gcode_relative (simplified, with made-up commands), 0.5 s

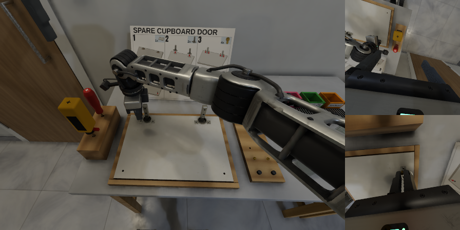R 466 125 905, 0 0 -100, 99 12 0, 8. L 403 288 1215, 0 0 -100, 0 100 0, 110. Base. Head 0 50. Camera 117 0 1321, 64 0 -77, 0 -100 0

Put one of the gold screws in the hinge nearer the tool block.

T1 G91 G1 X0.9 Y0.3 Z-4.5 A0.0 B0.0 C0.0 S0.2
